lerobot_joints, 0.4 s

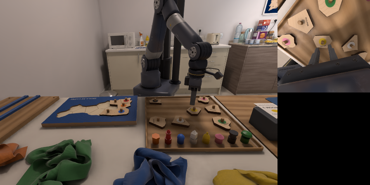R joints -52 32 92 0 57 -43, 327 335 867, 0 -1 -100, 100 8 0, 30. Torso joints 421. Base. Camera 944 394 1170, -80 -45 -40, -47 88 -4
{"j1.pos": -51.6, "j2.pos": 31.6, "j3.pos": 92.0, "j4.pos": -0.4, "j5.pos": 56.8, "j6.pos": -42.9, "grip.pos": 28, "t1.pos": 420.9, "forward.pos": 0.0, "left.pos": 0.0, "turn_left.pos": 0.0}

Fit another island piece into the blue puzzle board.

{"j1.pos": -52.7, "j2.pos": 33.4, "j3.pos": 91.1, "j4.pos": -0.1, "j5.pos": 55.7, "j6.pos": -42.0, "grip.pos": 28, "t1.pos": 421.0, "forward.pos": 0.0, "left.pos": 0.0, "turn_left.pos": 0.0}
